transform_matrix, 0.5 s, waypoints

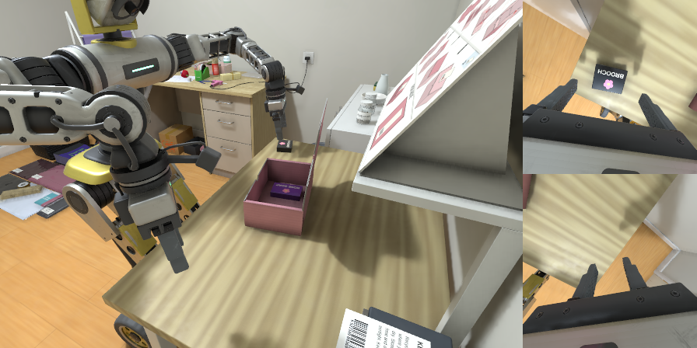R 436 -340 162, 18 0 -98, 70 -71 12, 45. L 365 353 76, 17 4 -98, 21 -98 0, 110. Base. Camera 666 -561 473, -33 79 -52, 92 38 -1
right matrix: 0.695 0.697 0.176 0.436 0.708 -0.706 -0.001 -0.340 0.124 0.125 -0.984 0.162; gripper: 0.045
left matrix: 0.962 0.212 0.172 0.365 0.209 -0.977 0.037 0.353 0.176 0.001 -0.984 0.076; gripper: 0.110
base: 0.000 0.000 0.000

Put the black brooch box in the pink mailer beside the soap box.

left matrix: 0.958 0.229 0.170 0.376 0.226 -0.973 0.040 0.356 0.175 0.000 -0.985 0.016
